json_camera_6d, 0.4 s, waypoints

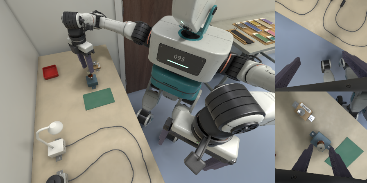R -273 -129 766, -3 61 79, 80 49 -35, 48. L 136 184 419, -4 61 79, -86 -42 29, 128. Base. Camera 654, 4 -61 -79
{"right": {"position": [-0.273, -0.129, 0.766], "rotation": [0.603, -0.616, 0.507, 0.797, 0.493, -0.349], "gripper": 0.048}, "left": {"position": [0.136, 0.184, 0.419], "rotation": [-0.505, 0.671, -0.543, -0.862, -0.419, 0.285], "gripper": 0.128}, "base": [0.000, 0.000, 0.000]}

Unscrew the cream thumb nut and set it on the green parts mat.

{"right": {"position": [-0.274, -0.116, 0.785], "rotation": [0.602, -0.617, 0.507, 0.797, 0.493, -0.348], "gripper": 0.048}, "left": {"position": [0.137, 0.184, 0.419], "rotation": [-0.505, 0.671, -0.543, -0.862, -0.419, 0.285], "gripper": 0.128}, "base": [0.000, 0.000, 0.000]}
